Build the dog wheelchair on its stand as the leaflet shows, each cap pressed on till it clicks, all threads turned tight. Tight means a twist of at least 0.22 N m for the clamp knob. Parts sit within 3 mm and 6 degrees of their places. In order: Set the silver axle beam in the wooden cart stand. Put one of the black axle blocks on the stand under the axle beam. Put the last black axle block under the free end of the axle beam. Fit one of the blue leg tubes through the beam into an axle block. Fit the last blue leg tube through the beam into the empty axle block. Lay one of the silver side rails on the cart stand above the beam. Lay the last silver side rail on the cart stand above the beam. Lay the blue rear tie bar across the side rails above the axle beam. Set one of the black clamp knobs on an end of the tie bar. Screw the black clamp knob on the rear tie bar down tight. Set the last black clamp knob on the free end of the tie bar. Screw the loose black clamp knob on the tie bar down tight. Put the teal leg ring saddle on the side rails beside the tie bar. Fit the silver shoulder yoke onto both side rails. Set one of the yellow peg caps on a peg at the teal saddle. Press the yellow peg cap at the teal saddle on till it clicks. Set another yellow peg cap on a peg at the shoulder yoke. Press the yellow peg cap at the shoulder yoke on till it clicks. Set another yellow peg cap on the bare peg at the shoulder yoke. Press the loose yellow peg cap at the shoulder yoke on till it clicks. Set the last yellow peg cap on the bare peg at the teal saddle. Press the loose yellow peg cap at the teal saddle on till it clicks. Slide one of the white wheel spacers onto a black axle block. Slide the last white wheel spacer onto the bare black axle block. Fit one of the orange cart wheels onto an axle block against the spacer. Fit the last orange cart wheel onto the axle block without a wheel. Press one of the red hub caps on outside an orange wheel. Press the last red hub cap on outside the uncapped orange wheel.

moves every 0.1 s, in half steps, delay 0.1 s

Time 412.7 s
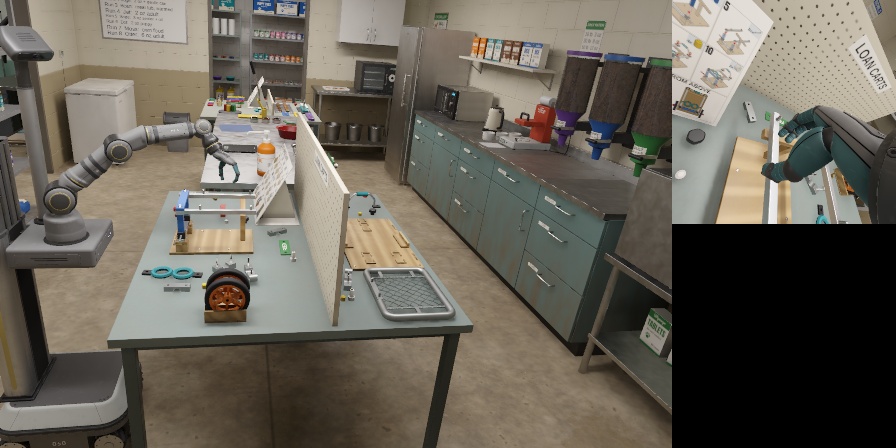C523 R406652710500600500595500468043t513512604i518566605m503567605e312620679

R501498497
hold
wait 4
B501502500
B507511500
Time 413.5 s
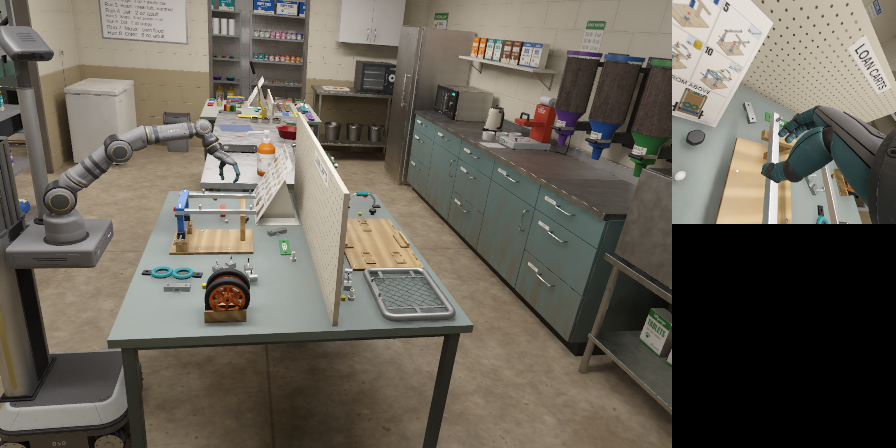C523 R406652710500600500595500468043t513512604i518566605m503567605e312620678

B516525500
B524537500
B528543500
B527543500
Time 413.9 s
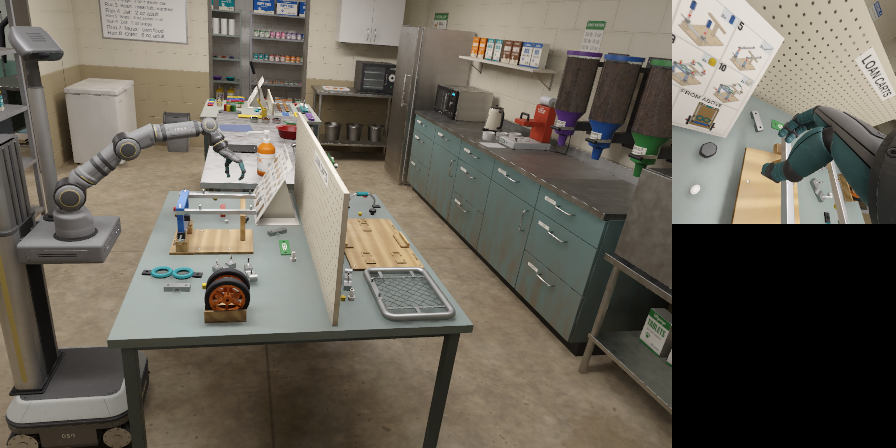C523 R412652725500600500595500468043t513512604i518566605m503567605e319620693

B522535500
R498496494 B514522500
hold
hold
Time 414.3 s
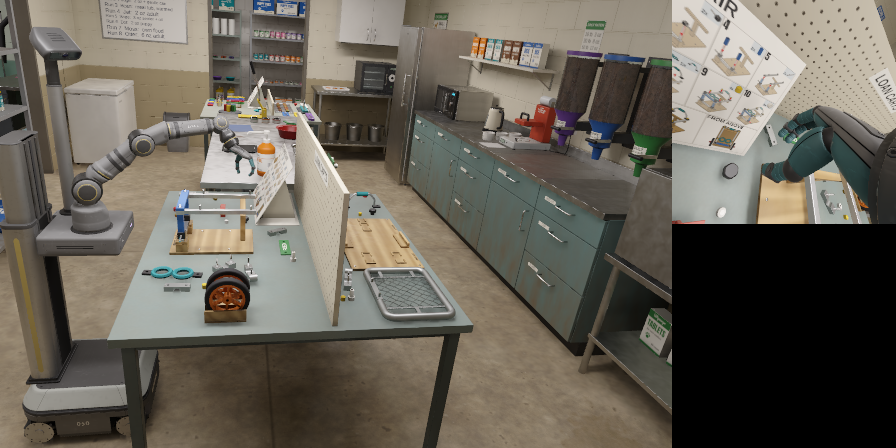C523 R417652737500600500595500468043t513512604i518566605m503567605e323620704

hold
hold
hold
hold
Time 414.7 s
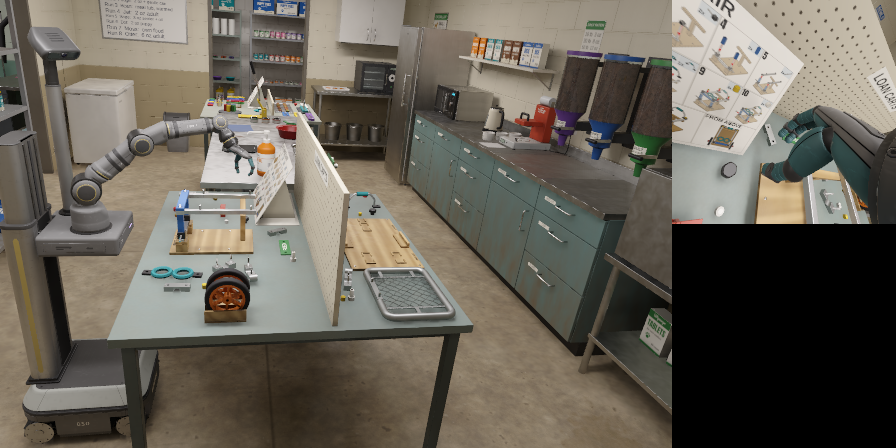C523 R417652736500600500595500468043t513512604i518566605m503567605e323620704

hold
R501526497t500496500i500504500m500503500
R501558497
R501598497
R503624497
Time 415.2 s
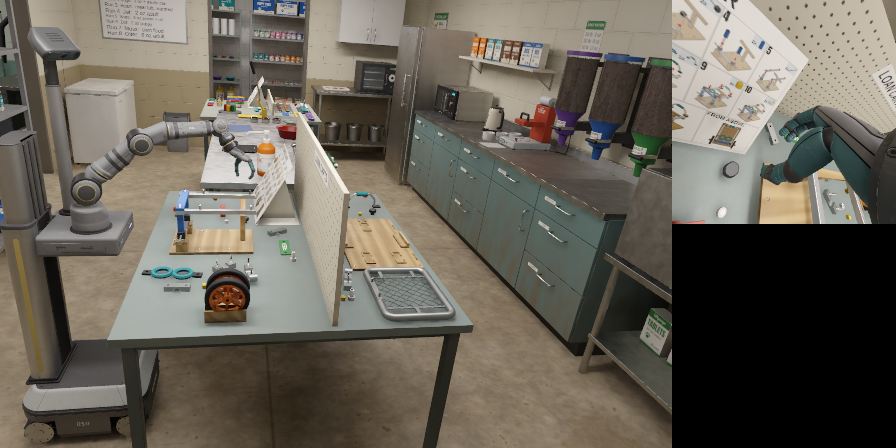C523 R417657736500600500595500468048t513509604i518570605m503570605e323619704

R504640498500502500500
R502642499
R501620497
R499592498
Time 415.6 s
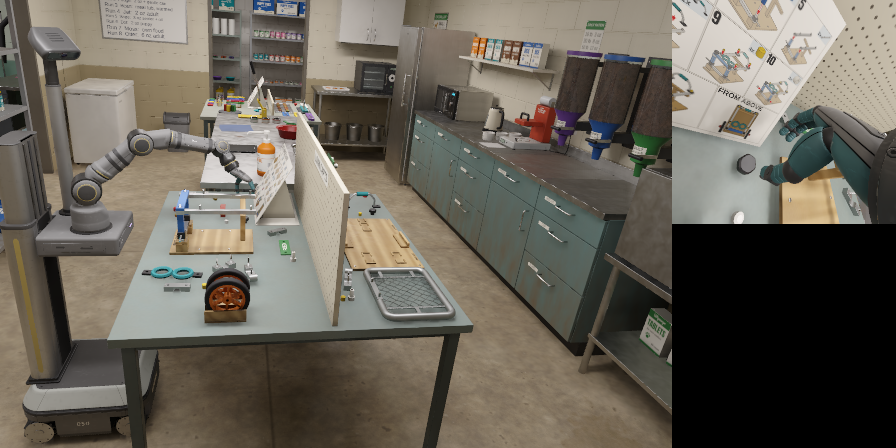C523 R417682736500600500594500467049t513508604i518570605m503570605e323620705

R501554497
hold
hold
R499500498
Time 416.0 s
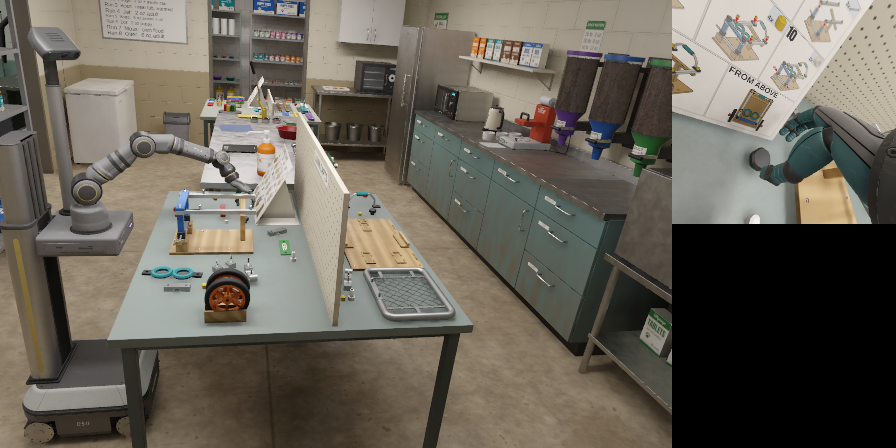C523 R417689736500600500594500467049t513508604i518570605m503570605e324622706

hold
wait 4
R503518492501488502500
R504540488501478502500
R505554485501478502500
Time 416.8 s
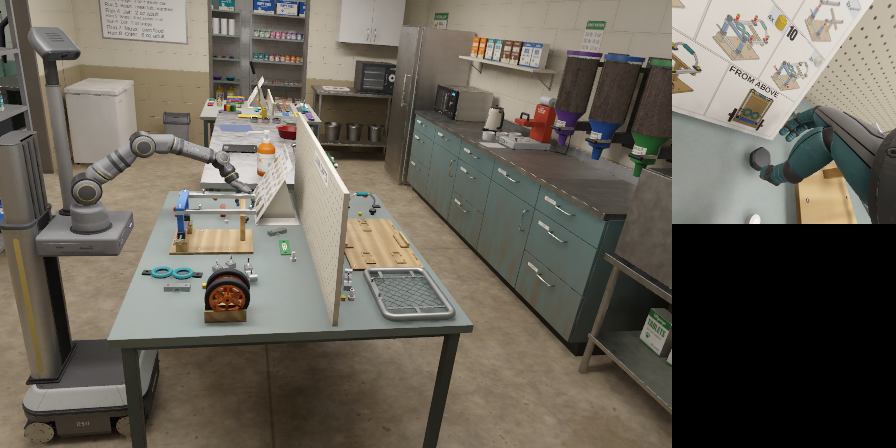C523 R417690735500600500595500470049t513508604i518570605m503570605e325622705

R502556488500486500500
R501552493
R501548497
R499534498
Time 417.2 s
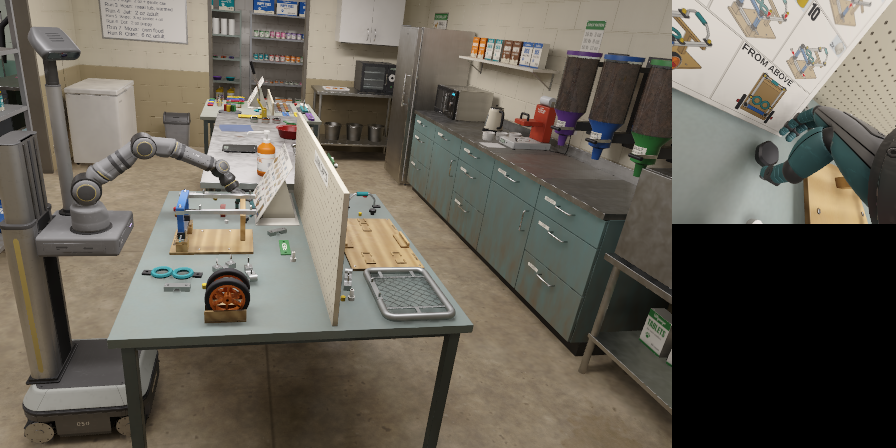C523 R418698734500600500597500478049t513508604i518570605m503570605e326623704

hold
hold
hold
hold
